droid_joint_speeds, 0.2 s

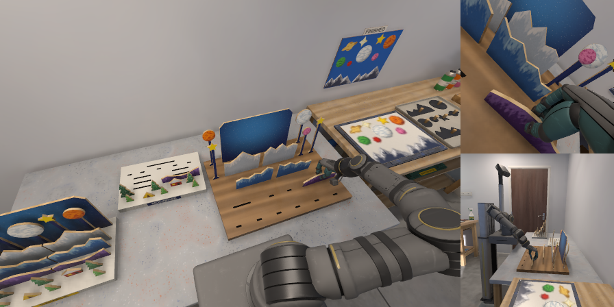R joints 106 67 59 97 -35 27 -47, 366 -364 62, 1 0 -100, 100 1 1, 2, tips 13 32 104, 18 46 106, 3 47 105. Torso joints 590. Base. Head -18 49. Camera 13 133 760, 62 -20 -75, -31 -95 0

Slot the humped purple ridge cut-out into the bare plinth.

[0.03, -0.08, 0.07, 0.01, 0.04, 0.07, 0.02, 1.00, 0.000, 0.000, 0.000, 0.000, 0.000, 0.000, 0.000, 0.000, 0.000, 0.000, 0.000, 0.000, 0.00, 0.00, 0.00]
